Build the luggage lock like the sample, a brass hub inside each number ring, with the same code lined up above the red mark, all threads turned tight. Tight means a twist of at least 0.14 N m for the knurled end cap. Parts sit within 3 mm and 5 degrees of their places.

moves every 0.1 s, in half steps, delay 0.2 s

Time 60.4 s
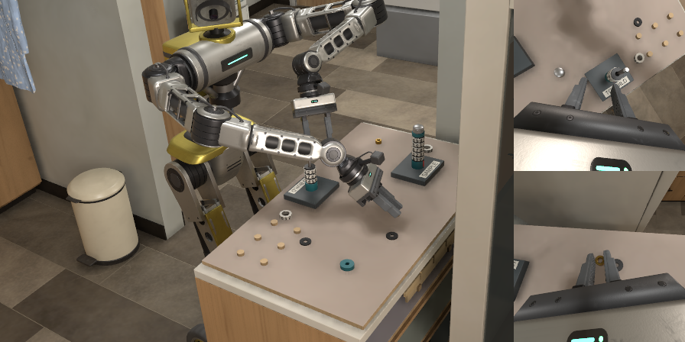C531 R558749607568570480472500404017e453692625 L520733665509586451402500482044e561673742

R432450567500476500500e425462478 L596510556500466500500e514508578
R432454567501476502500e430468485 L596516554502466499500
R433454569501476502500 L597520551502464499500
R433456569501476502500 L597524548500464500500
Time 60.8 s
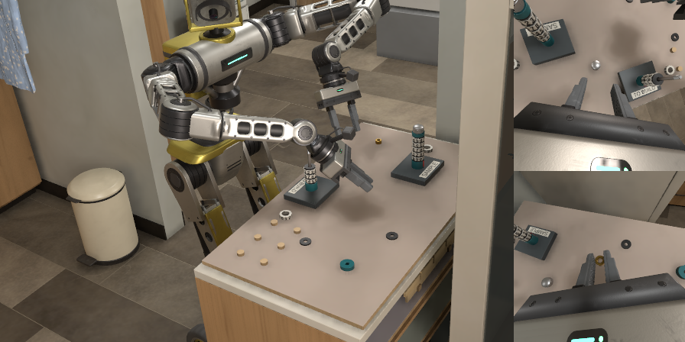C531 R543738621570570492489499401017e437682618 L540734678521586454409500458044e566673761

R433458572500474500500 L597528544500466500500
R434460573500474500500 L597532541502466499500e500516543
R431466573500478500500 L597536536502464499500
R431472573500480500500e445488503 L597538534500464500500
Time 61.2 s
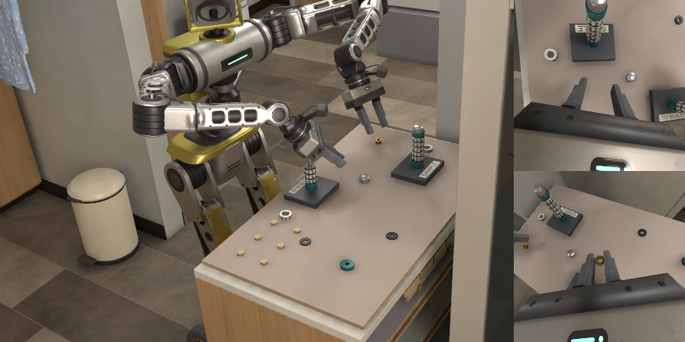C531 R528728636571571505507499400017e422677616 L561739688532587461423500436044e567678775

R441486563501486502500e456492503 L598544528500468500500
R456496546501492502500e471498503 L597544522500472500500
R475504527e484502501 L583544509500480500500
R487510513500498500500e493504500 L569540499499488498500
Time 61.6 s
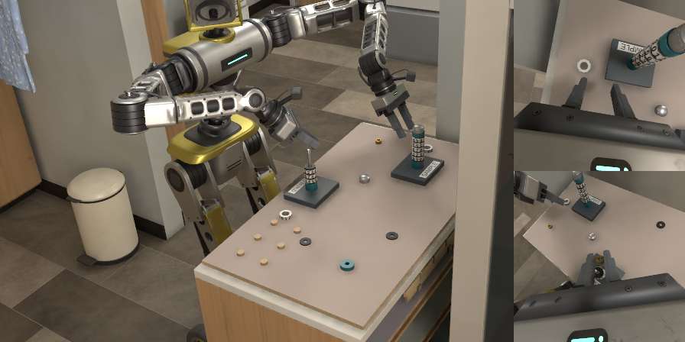C531 R515724649570571512518499402017e410675616 L580747695540587470440500420044e567682781

R494508506e497502499 L543536495
R499504503 L517532496502498499500
R500502500 L503520498
L502510499
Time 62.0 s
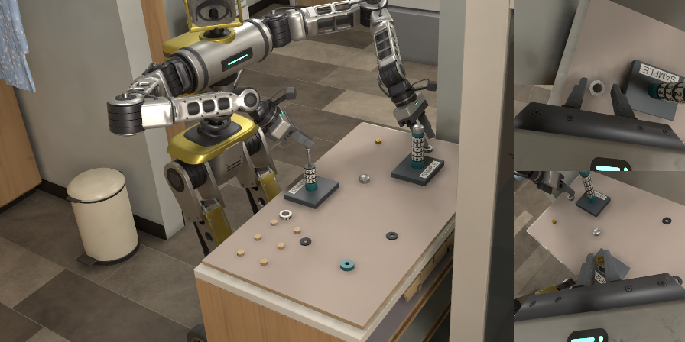C531 R511725653569571514520500402017e408675617 L595756696543587474449500414044e567686778

hold
hold
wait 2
R500504500 L497508499
R501508502 L497516499
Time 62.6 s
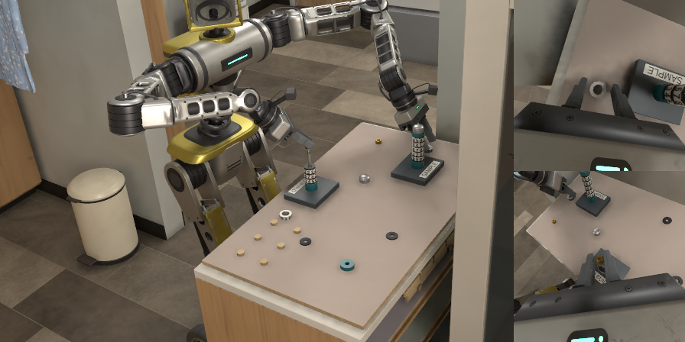C531 R511725653569571514520500402017e408675616 L596759696543587475449500414044e568687777

R501512502 L498514501
R500518500 L500508500500500500460
R500534500 L500504500498500501460
R500550500501500502500 L500500500500500500460
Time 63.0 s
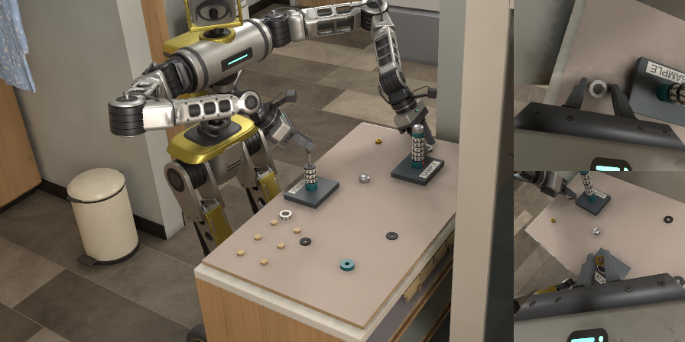C531 R512727653569571514520500402017e408676616 L595761696543587475449500414044e568688777

R502548499
R500540500 L500500500500500500500
R500526500
R500512500500500500512
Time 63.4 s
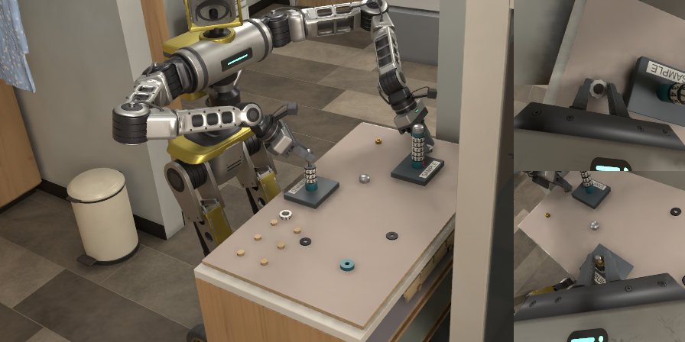C531 R512737653569571514520500402017e410681615 L595762696543587475449500414031e568688777

R500504500
R500502500
hold
R497498499500500500513 L500498500
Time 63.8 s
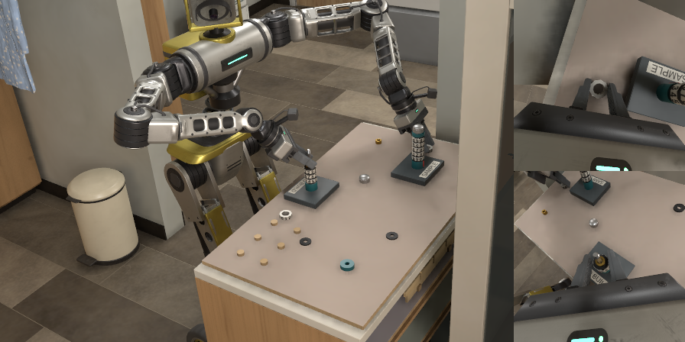C531 R512739653569571514520500402029e410683615 L595762696543587475449500414031e568688777

R486488497e482488502 L497484502500502500500
R474476491e466482506 L485468503500504500500
R468472466499504503500e451484509 L461456500500512500500
R468476437499508506500e445492511 L442456493500522500500
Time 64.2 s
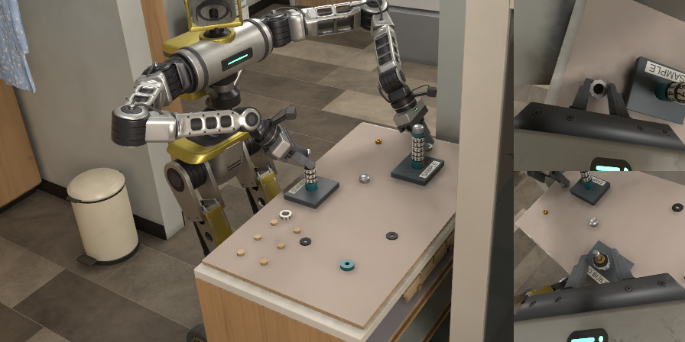C531 R510738652569571514520500402042e409682615 L594759696543587474448500415031e568688777

R469488415498514508500e450494512 L441460487500530500500
R471502404499520513500 L446468484500534500500
R475518401500524514500 L452474482500538500500
R479530401498524516500 L455476480500538500500e498484504
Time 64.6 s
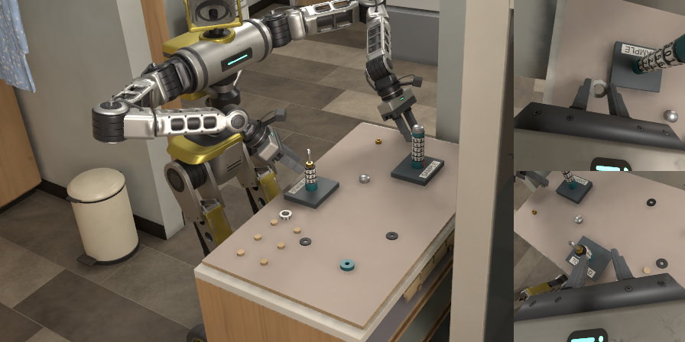C531 R503734638567574508512500401042e398680618 L583750694538587467434500425031e567684781

R483542403498524516500 L458478480500538500500
R491550407500524514500 L458480480500538500500
R503558414501524516500 L458480480501536502500
R513560422502522513500 L459480479498536501500
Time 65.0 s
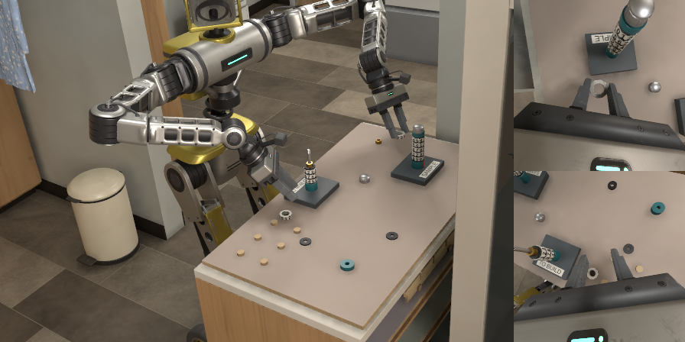C531 R499739619559580498496500400042e396681618 L574746690529586459417501444031e566682783

R526558442501516509500e557508488 L461480478498538501500
R532550462499510506500e557506491 L459482479500538500500
R524538482499506503500 L459482479500538500500
R510530493 L459482479500536500500
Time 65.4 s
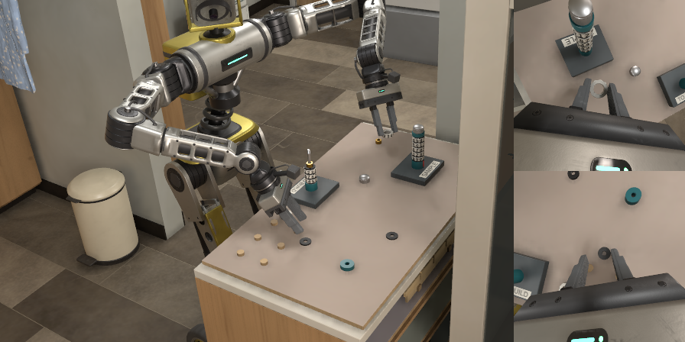C531 R502754601550586491480501402042e405683616 L564741685514586452404500473031e566680782

R502518499 L460480476500536500500
R500508500 L460482476500538500500
L459484479501538502500
L458484477500538500500
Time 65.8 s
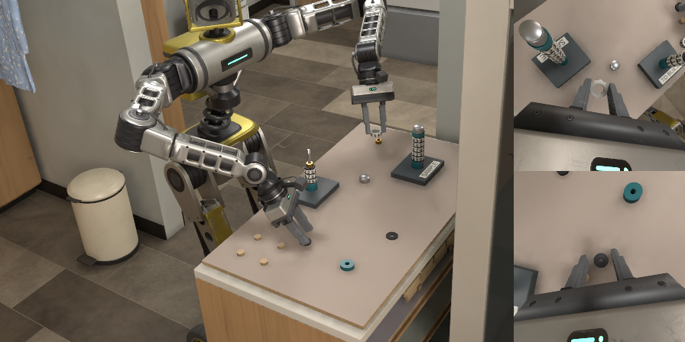C531 R504759600549587490478500402042e411685615 L556737681502586450400500497031e567679779

L460484476500538500500e500490468
R500500500 L460484476500536500500
L460482476500536500500
L460484476500538500500
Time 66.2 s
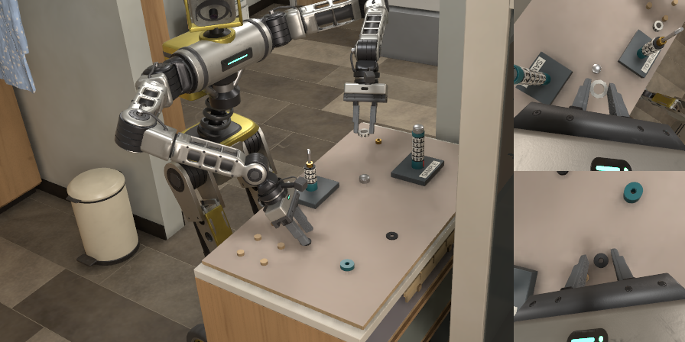C531 R504759600549587489479500402042e411685615 L546733675486587452404500529031e567678773

L459486475498538501500
L459486475500536500500
L458486477500536500500
L458486477500538500500
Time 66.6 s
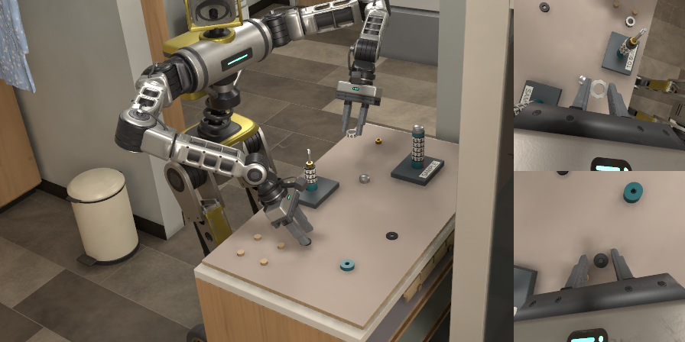C531 R504759600549586489479500402042e411685615 L539730670474587457414500552031e567678764

L459488475500538500500
L459488475500536500500
L455488472500536500500
L451488470500538500500
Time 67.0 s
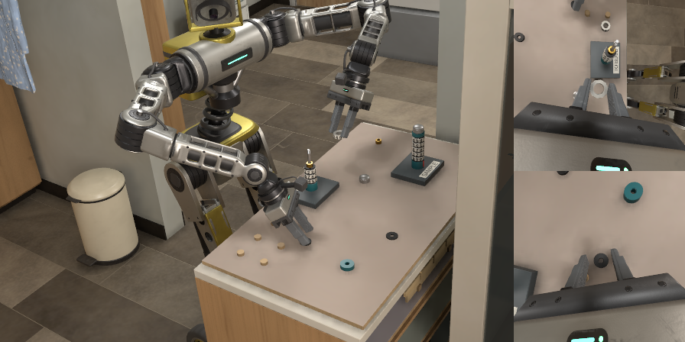C531 R505759600549587489479500402042e411685615 L528727664462587468435500576031e566679754

L444490467500536500500
L441492465500534500500
L444496467498526501500e470496441
L453502473498516501500
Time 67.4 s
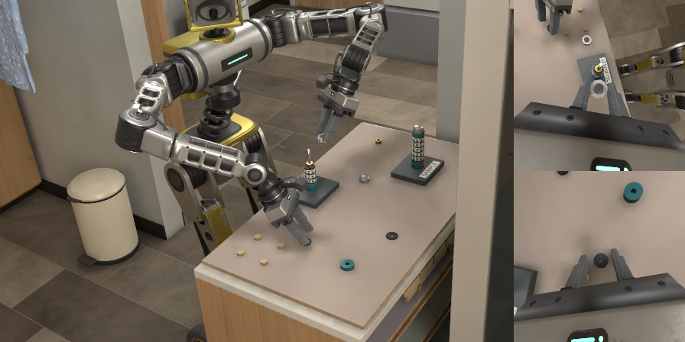C531 R505759600549587489479500402042e411685615 L517724657455587479458500591031e562679740

L472506483499508498500
L484508491
hold
L500504500
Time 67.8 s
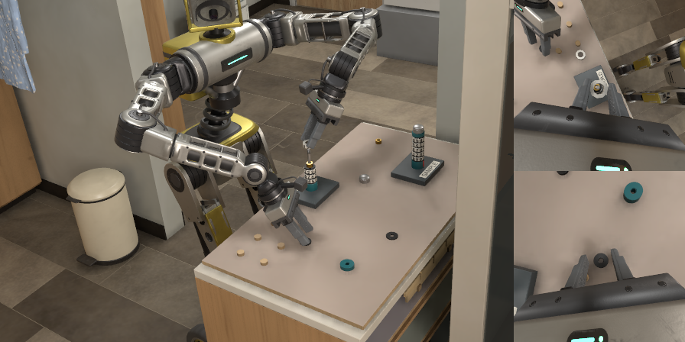C531 R504759600549586489479500402042e411685615 L509725652453587484469500595031e556679730

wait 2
L500500500
hold
R500502500 L500502500
R500510500 L501510502
R500516500 L501522502
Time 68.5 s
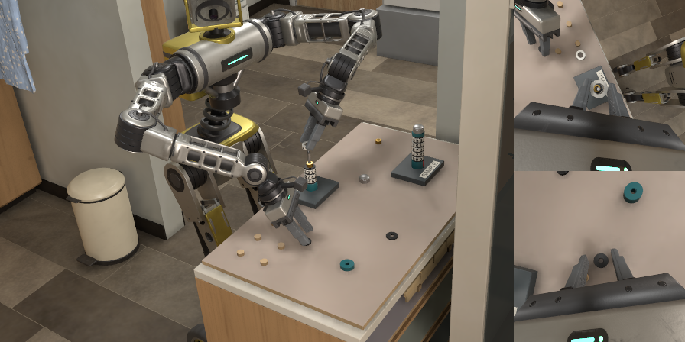C531 R504759600549586489479500402042e411685615 L508726652453587484469500595031e556680729

R500514500 L501538502
R500508500500500500460 L500550500
R500502500500500500460 L500546500
R500500500500500500465 L500534500
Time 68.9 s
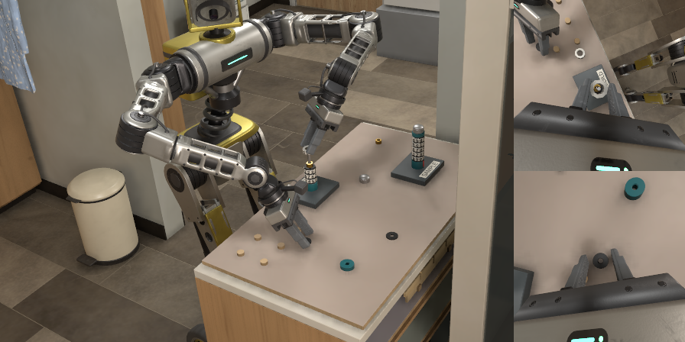C531 R504762600549586489479500402042e412686615 L508730652453587484469500595031e556682730

L500520500500502500500
L500514500
L500510500
L500508500500498500512
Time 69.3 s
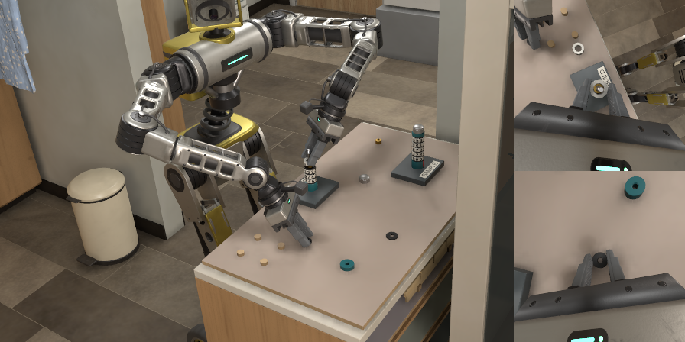C531 R504762600549586489479500402027e412686615 L508738652453587484469500595031e557686729

hold
hold
hold
R500498500 L503498501
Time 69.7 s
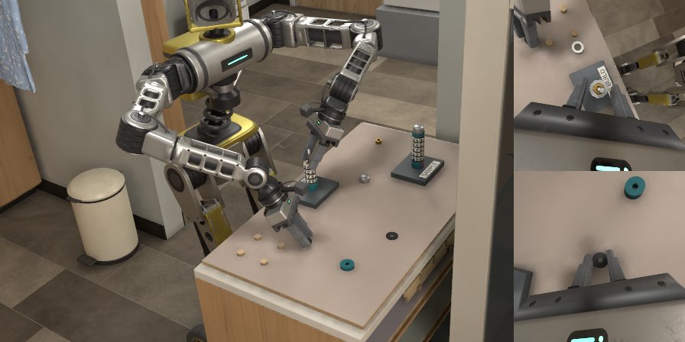C531 R504762600549586489479500402026e412686615 L508740652453587484469500595043e557687729

R501484502 L512488504
R501466504 L526478509
R502450521 L542478527500498500500
R506440537 L556486544500494500500
R508436552e493464504 L562496560500486500500
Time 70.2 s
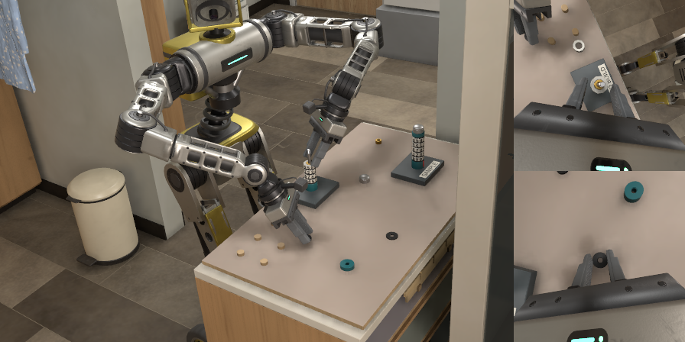C531 R504759600549586489479500402026e411685615 L511738653453587484469500595043e558686731

R509438564 L565506568500480500489
R509442571 L562514571500476500500
R510446573 L561518573501472502500e521498596
R510448573 L561518573501472502500
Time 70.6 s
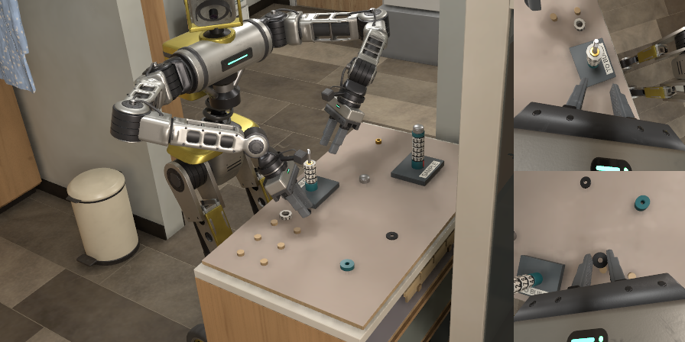C531 R506745611549586489478500402026e409678616 L524736665455587479459501591032e565685747

R511450574 L562518571500472500500
R512454579e529462507 L561522573502474499500
R513456580 L559526574502474499500
R511462582 L559528574500472500500
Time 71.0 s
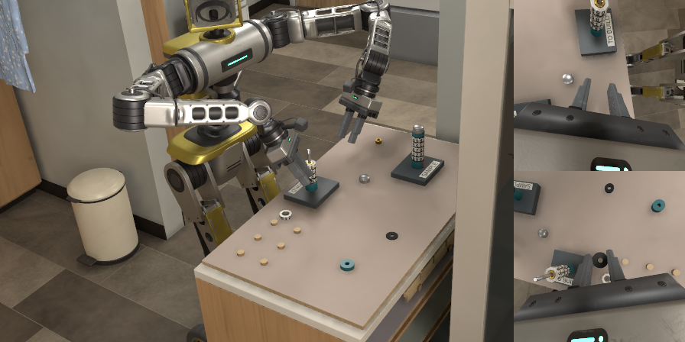C531 R508733627549586489478500402026e412672617 L537740681459586470441500581032e568686769

R511472582 L560528571500472500500
R510484568 L560532571500474500500
R506496549 L556536569500478500500
R505504528 L545540556500484500500
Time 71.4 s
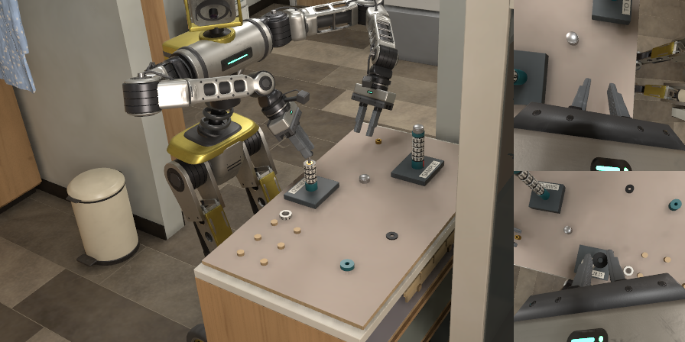C531 R510726642549586489478500402026e420665619 L549745695466586463427500569032e565689789

R503508512 L533540543502490499500
R501508504 L520538523
R500506500 L507530507
L500518500500500500500
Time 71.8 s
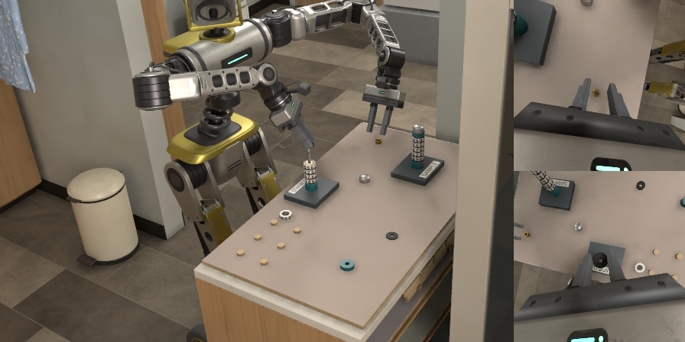C531 R512725652549586489478500402026e425663620 L560754710472586458418500557032e560691802

L499510498
hold
L500500500
hold
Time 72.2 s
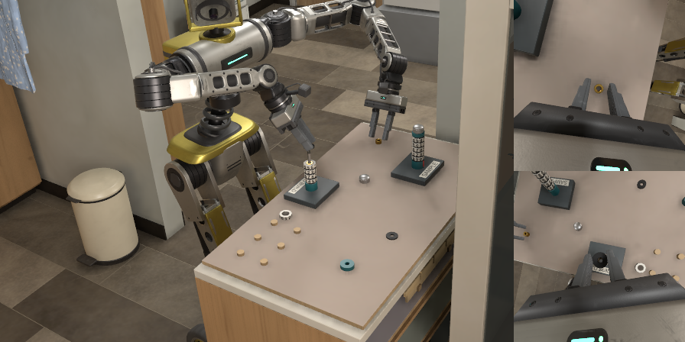C531 R512726652549586489479500402026e425664620 L561759711472587459417500556032e560692801

hold
R498502501 L498508501
R497506499 L498516501
R497512499e501498502 L498514501
R500516500 L500508500500500500468
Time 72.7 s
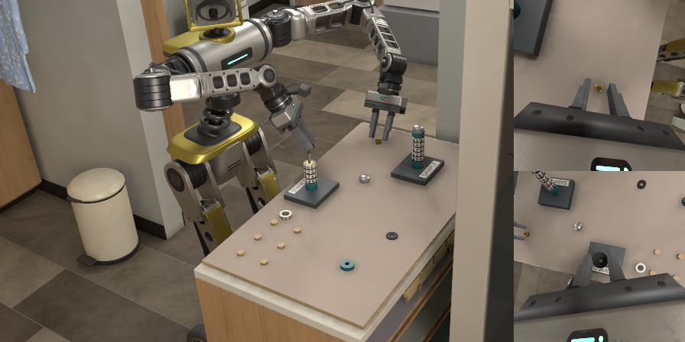C531 R512726652549586489479500402026e425664620 L561759711472587459417500556032e561693801

R501526502 L500504500
R500538500
R500540500
R500532500
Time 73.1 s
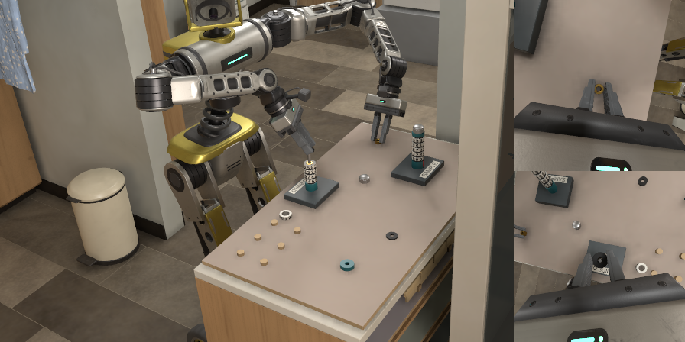C531 R511730652549586489479500402026e426665620 L561762711472587458417500556017e561693801

R500520500
R500512500500500500514
hold
hold
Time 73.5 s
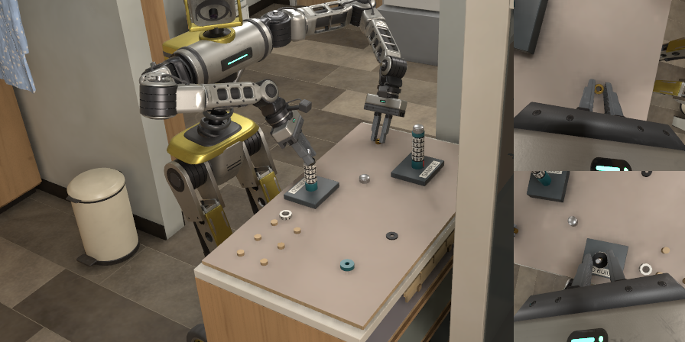C531 R511737652549586489479500402026e427668619 L561762711472587459417500556017e561693801

hold
R497498499500500500504 L500498500
R488490503 L499484498
R477480501 L494464492500498500500
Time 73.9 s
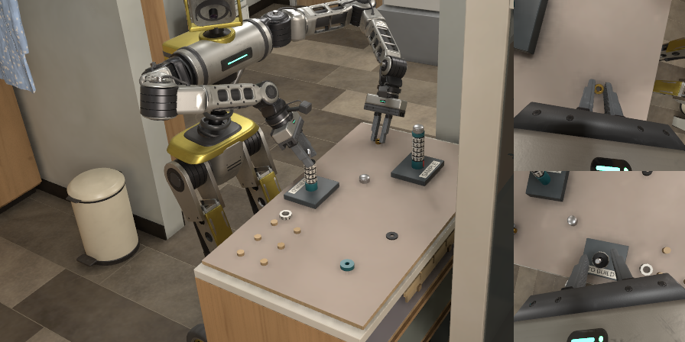C531 R511737652549586489479500402040e428669619 L561762711472587459417500556017e561693801

R463474484500498500500 L479448476500494500500
R454474464500494500500e422494499 L462440458500490500500e509480482
R450488447500490500500 L449440442500482500500e514478467
R450508437500486500500 L444442434500476500500e517478457
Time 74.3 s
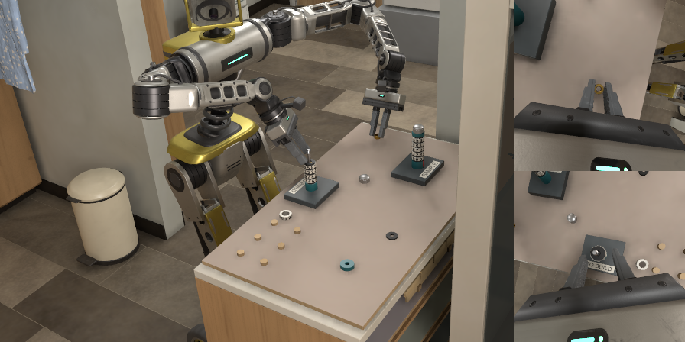C531 R507734651549586490479500402044e421668618 L559755709473587458416500554017e561692801

R459534436501484502500 L439448430500472500500e520478443
R469554439499484503500 L438450429500470500500e519470432
R481570450498486501500 L438454426498470501500
R489576462500486500500 L438456426498470501500
